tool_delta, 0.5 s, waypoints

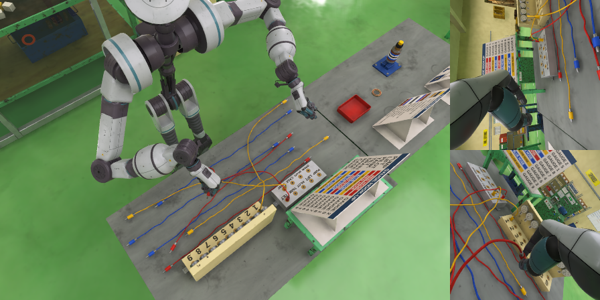R -78 1396 552, -10 97 -21, 86 -2 -50, 0, tips 22 44 153, 24 74 156, 9 56 79. L 439 1356 958, 79 60 -13, 12 7 99, 14, tips 21 -34 153, 23 -82 154, 9 -54 93. Base. Camera 1580, 0 88 48, 100 0 0

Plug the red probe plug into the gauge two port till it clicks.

R514513494506515529499t502513496i502487496m500500500 L500500501500500500501t501501500i500499500m500500500 B499500500
